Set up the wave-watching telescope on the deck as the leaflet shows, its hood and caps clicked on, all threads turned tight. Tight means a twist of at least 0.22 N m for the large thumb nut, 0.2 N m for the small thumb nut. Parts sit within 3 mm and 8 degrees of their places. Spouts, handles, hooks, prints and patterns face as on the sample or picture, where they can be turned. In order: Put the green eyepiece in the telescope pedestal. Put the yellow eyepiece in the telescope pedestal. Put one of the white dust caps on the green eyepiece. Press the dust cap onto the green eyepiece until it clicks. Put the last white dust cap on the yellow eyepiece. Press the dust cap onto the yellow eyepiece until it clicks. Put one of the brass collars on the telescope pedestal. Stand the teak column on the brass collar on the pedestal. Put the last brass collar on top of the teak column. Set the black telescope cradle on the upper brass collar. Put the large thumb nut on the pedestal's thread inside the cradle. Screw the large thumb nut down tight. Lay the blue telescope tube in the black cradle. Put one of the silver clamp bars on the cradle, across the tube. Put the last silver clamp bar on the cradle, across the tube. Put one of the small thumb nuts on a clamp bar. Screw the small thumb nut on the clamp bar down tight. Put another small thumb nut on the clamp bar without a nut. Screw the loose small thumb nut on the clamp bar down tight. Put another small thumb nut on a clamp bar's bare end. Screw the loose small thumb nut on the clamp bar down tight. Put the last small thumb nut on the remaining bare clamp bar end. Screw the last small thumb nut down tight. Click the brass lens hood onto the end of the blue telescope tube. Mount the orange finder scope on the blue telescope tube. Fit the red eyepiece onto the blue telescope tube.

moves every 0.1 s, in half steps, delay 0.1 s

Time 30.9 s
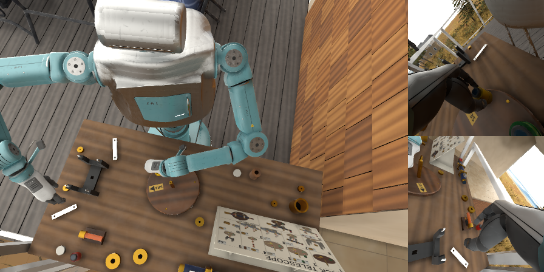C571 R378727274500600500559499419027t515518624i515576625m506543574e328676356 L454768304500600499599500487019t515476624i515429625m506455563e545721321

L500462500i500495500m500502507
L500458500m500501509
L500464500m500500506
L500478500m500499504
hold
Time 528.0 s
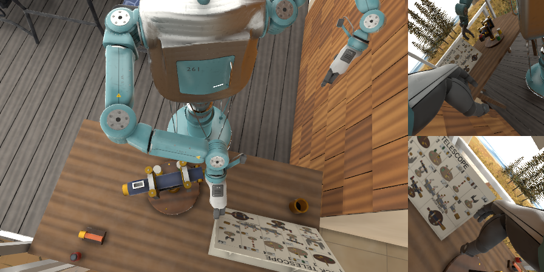C571 R516726270500600501503501400072t515503625i524591625m506590625e444665311 L618707382500600500551500586033t515486624i515420625m506456574e604633460

B520500564
B521500570
B523501574
B523501575
B523501574
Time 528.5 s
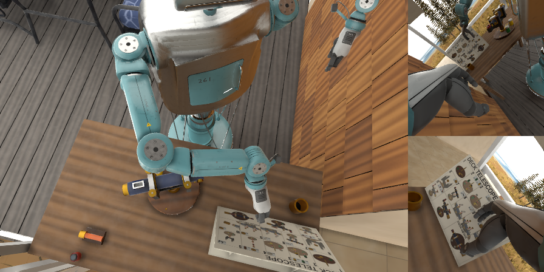C571 R551726267499600501527501404072t515503625i524591625m506590625e472665290 L622707401500600500529500596033t515486624i515420625m506456574e590633474

B521500570
B519500564
B517500556
B514500546
B510500534
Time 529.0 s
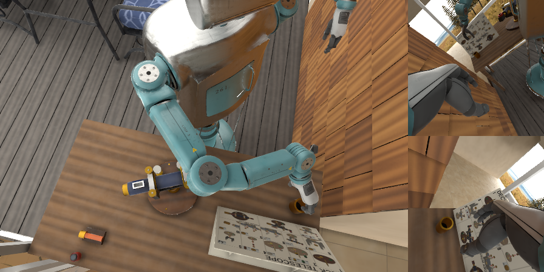C571 R584727274499600500549501413072t515503625i524591625m506590625e504665277 L622707420500600500506500600033t515486624i515420625m506456574e573633484

B506500520
hold
hold
hold
hold
